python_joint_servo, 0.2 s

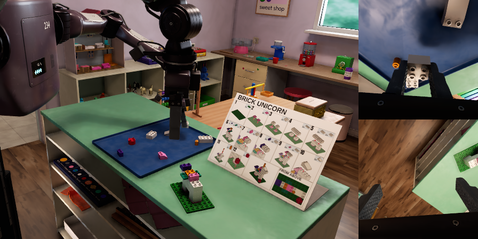R joints 132 30 -122 100 -76 34 154, 489 -153 377, 0 0 -100, 0 100 0, 110. L joints 83 73 -113 78 -46 1 102, 505 517 92, 26 2 -97, -8 100 0, 30. Torso joints 874. Base. Camera 509 -782 644, -2 92 -38, 100 4 5
right.servo_j([2.312, 0.523, -2.130, 1.747, -1.319, 0.591, 2.690])
right.gripper.move(0.110)
left.servo_j([1.456, 1.269, -1.971, 1.356, -0.802, 0.015, 1.772])
left.gripper.move(0.030)
torso.move(0.874)
base.move(0.000, 0.000, 0.000)

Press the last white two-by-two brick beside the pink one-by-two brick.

right.servo_j([2.313, 0.524, -2.129, 1.750, -1.319, 0.590, 2.692])
left.servo_j([1.462, 1.249, -1.944, 1.465, -0.831, -0.033, 1.731])
left.gripper.move(0.000)
